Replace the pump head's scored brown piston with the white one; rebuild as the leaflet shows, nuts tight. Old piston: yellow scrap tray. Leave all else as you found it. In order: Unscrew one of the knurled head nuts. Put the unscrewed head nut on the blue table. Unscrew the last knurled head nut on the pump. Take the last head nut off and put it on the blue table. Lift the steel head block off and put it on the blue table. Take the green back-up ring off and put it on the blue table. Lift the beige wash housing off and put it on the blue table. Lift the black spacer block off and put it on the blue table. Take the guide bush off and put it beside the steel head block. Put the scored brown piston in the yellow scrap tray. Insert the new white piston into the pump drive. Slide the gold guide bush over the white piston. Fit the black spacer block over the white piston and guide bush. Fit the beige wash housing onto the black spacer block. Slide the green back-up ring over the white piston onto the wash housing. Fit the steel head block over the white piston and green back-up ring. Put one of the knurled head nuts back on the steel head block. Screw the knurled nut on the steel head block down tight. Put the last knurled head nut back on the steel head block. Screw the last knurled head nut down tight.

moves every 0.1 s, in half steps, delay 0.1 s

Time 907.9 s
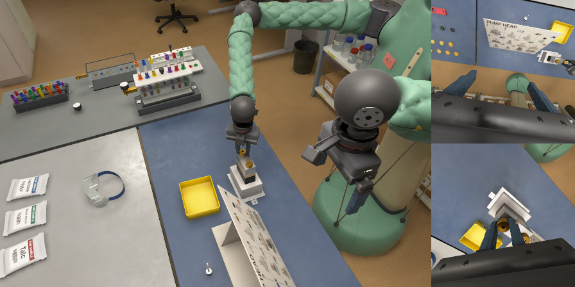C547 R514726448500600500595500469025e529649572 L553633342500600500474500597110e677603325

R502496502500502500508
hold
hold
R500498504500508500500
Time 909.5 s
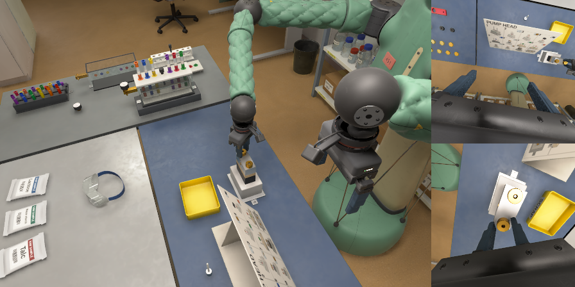C547 R514726448500600500431500427033e529645572 L553633342500600500474500597110e677603325

R502496502500614500500
R500496502500612500500e501492484
R502498502498612500500
R500494502498614500500e501494484
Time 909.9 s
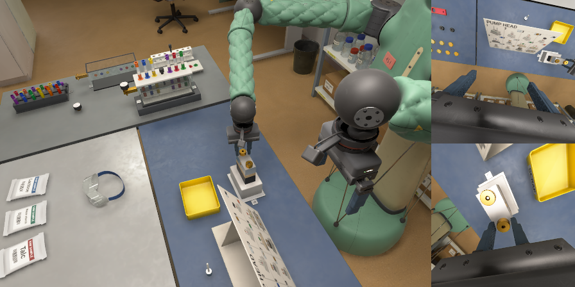C547 R514727448500600500400500499033e529643571 L553633342500600500474500597110e677603325

R502494504500616500500
R502496504500616500500
R502498502500612500500e499502482
R500498502500616500500e501492482
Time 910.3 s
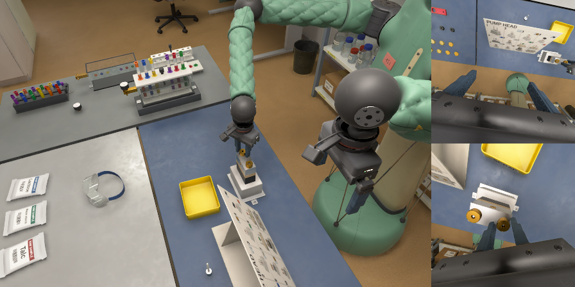C547 R514726448500600500437500578033e530640570 L553633342500600500474500597110e677603326

R500498502500616500500
R502498504498604500500e499500486
R502496504498570500500
R502496504
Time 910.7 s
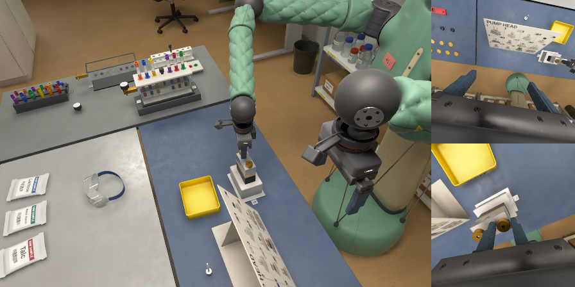C547 R514726447500600500499500600033e530638570 L553633342500600500474500597110e677603326

R502498504500506500500
R500496502
hold
R502498502500498500488
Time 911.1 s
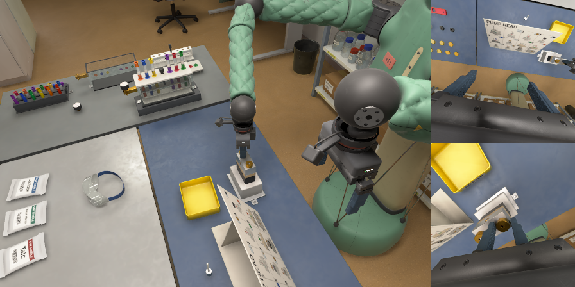C547 R514726448500600500505500600033e530637570 L553633342500600500474500597110e677603325

hold
hold
hold
R502496502500492500500
R502496502500456500496
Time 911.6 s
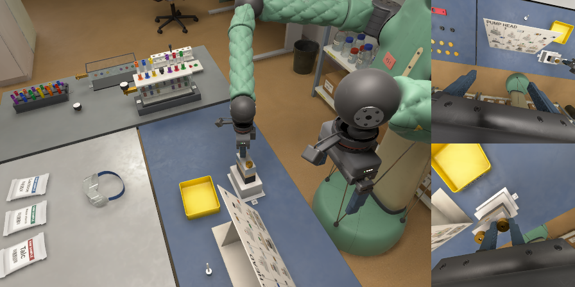C547 R514726448500600500504500600025e530638570 L553633342500600500474500597110e677603325

R502496502500414500500e497520488
R502496502500392500500
R502496502500386500500e497520490
R502496502500386500500
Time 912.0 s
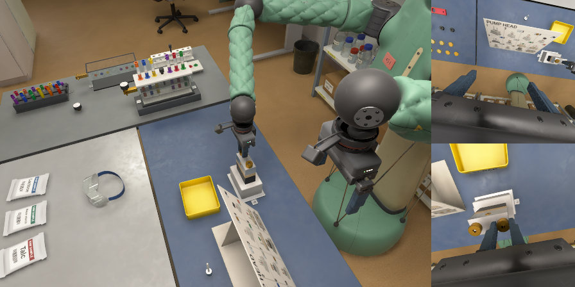C547 R514726448500600500456500590025e530640570 L553633342500600500474500597110e677603325

R502496502500384500500e497520488
R502496502500386500500
R502496502500388500500e497520488
R502496502500388500500
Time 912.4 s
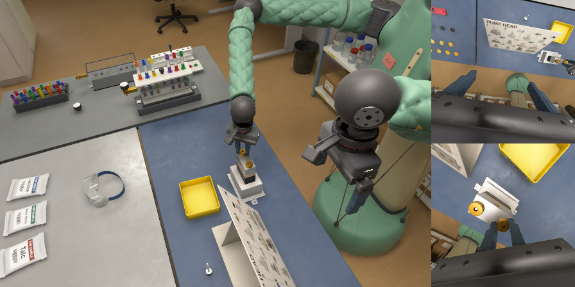C547 R514726448500600500405500530025e530642571 L553633342500600500474500597110e677603325

R502496502500384500500e497520488
R502496502500384500500
R500496502500386500500e499514488
R500496502500386500500
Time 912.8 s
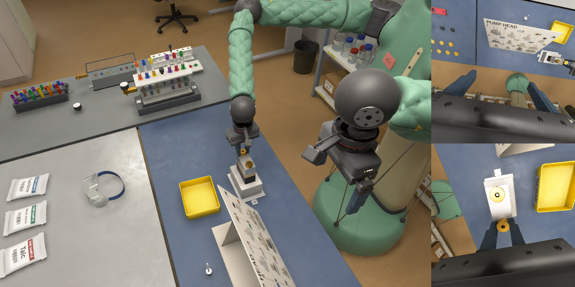C547 R514726448500600500417500443025e529645571 L553633342500600500474500597110e677603326

R500496502500386500500e497520488
R500496502500388500500
R500496502500388500500e497516484
R500496502500386500500
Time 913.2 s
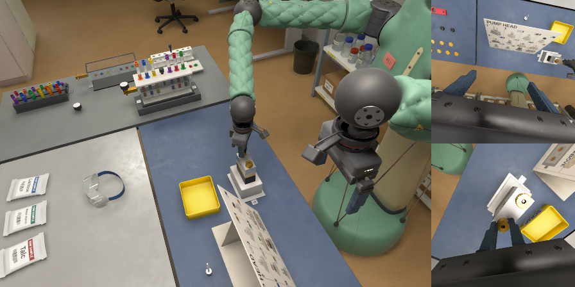C547 R514726448500600500474500403025e529647572 L553633342500600500474500597110e677603325

R502494502500384500500e499510488
R502494502500386500500
R502492502500388500500e499512486
R502494502500388500500e499510486
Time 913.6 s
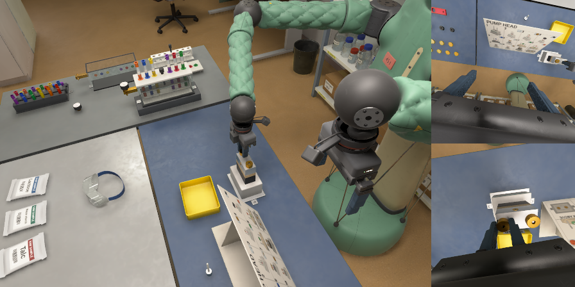C547 R514726448500600500552500414025e529648572 L553633342500600500474500597110e677603325

R502494502500394500500
R502496502500430500500
R502496502498470500500
hold
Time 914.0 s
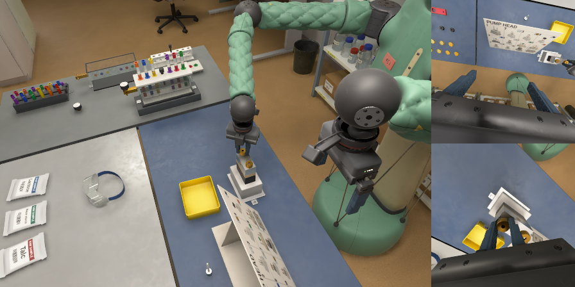C547 R514725447500600501595500468025e529649572 L553633342500600500474500597110e677603326

hold
R502474504500510500500
R503452512500518500500
R507442538500528500500e504472524
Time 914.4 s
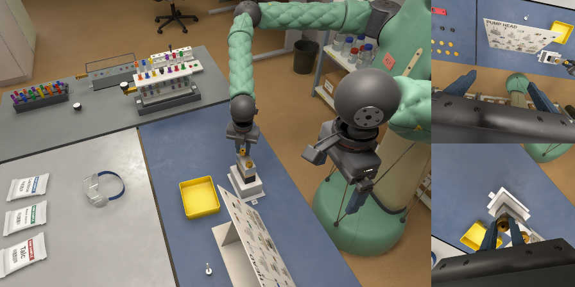C547 R514724448500600500594500467025e529649572 L553633342500600500474500597110e677604326

R511452567500534500500e506476552
R513464593500538500500e510484575
R516484605500538500500e515494587
R516498609500538500500e517504587
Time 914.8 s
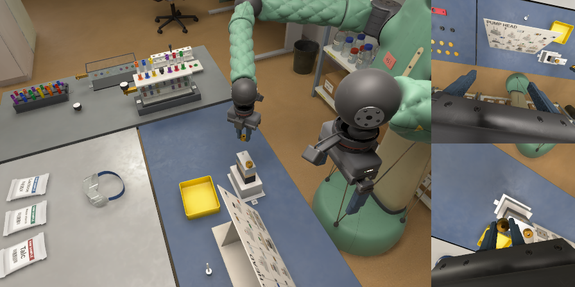C547 R516715459500600500585500447025e531642584 L553633342500600500474500597110e677603325

R518506603500538500500e518510583
R518518603502540498500e520514581
R518534597502540498500e522520577
R515552591500540500500e521532569
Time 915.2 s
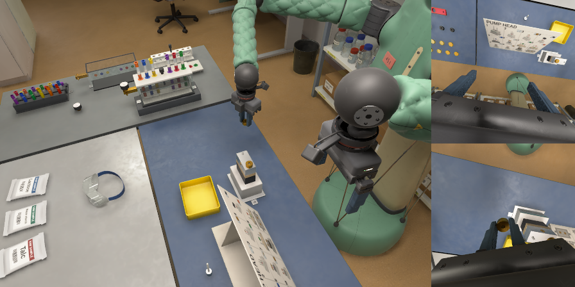C547 R519716480500600500567500426025e535642605 L553633342500600500474500597110e677603325

R512566579500538500500e519538559
R509584564500538500500e513542541
R508592546500540500500
R506598530500540500500
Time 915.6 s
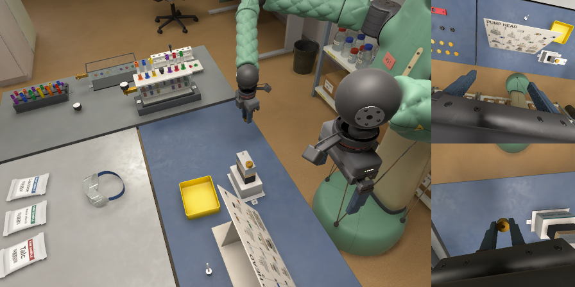C547 R522733497500600500541500409025e541651620 L553633342500600500474500597110e677604326

R504600520500540500500
R503602512500538500500e493556487 Le482498501
R502602506500538500500e490554479 Le482498499
R502586502500532502500
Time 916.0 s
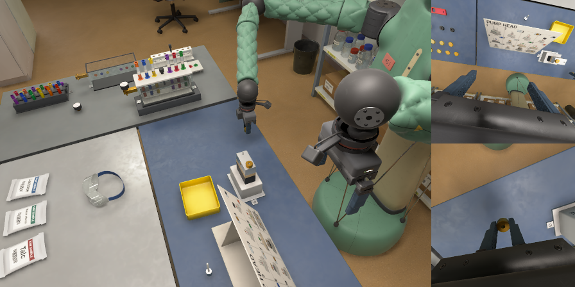C547 R522751501500600500517500401025e540659621 L553633342500600500474500597110e677604325

R502570502500524502500
R500544502498514502500
R502528504
R502512504
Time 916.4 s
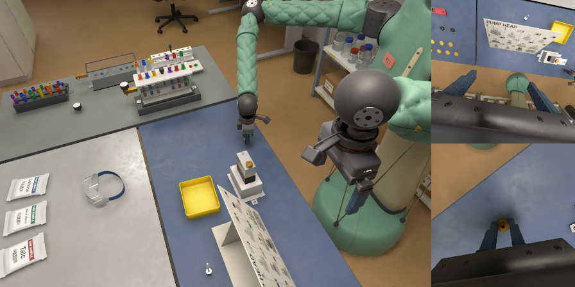C547 R522766501500600500499500400025e540667618 L553633342500600500474500597110e677604325

hold
hold
hold
R500498502
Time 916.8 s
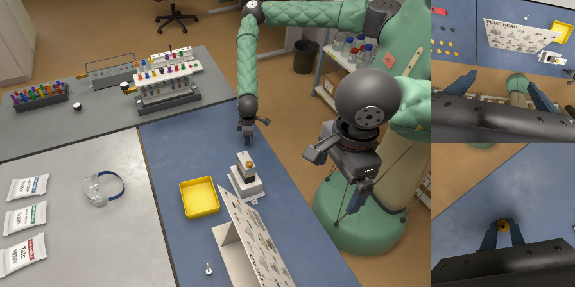C547 R522768501499600500498500400025e540668618 L553633342500600500474500597110e677604325

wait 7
R502496502500500500514
hold
hold
R500498502
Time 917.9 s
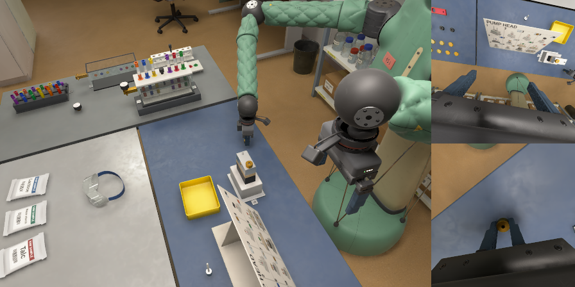C547 R522768501500600500498500400038e540668618 L553633342500600500474500597110e677604325

hold
R502484502500504500500
R502462502500512500500
R502432502500522500500
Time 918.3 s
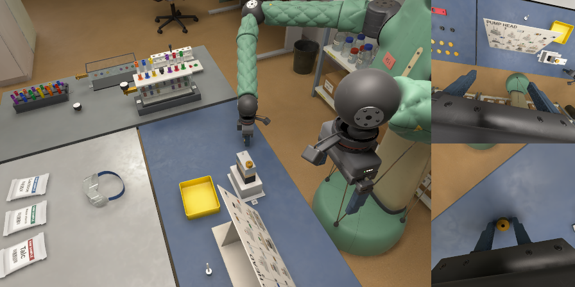C547 R522766501500600500496500400039e540668619 L553633342500600500474500597110e677604325

R502406502500530500500e500462506
R502388498500534500500e500452504 Le482500503
R501382492500536500500e498452498 Le480500504
R501384482500538498500e495454486 Le478500504
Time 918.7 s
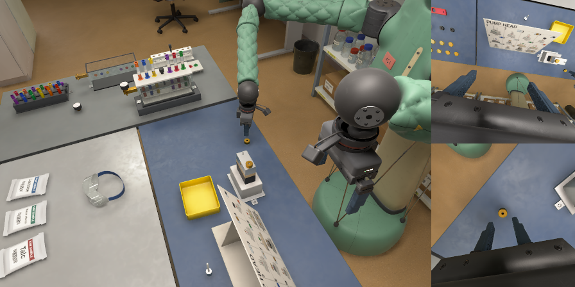C547 R522744500499600500472500404039e541658621 L553633342500600500474500597110e677605325

R500386470500538500500e490452475
R500396452500538500500e482458453 Le482494505
R499406434500538500500e475466432
R498424416500536498500e469470414
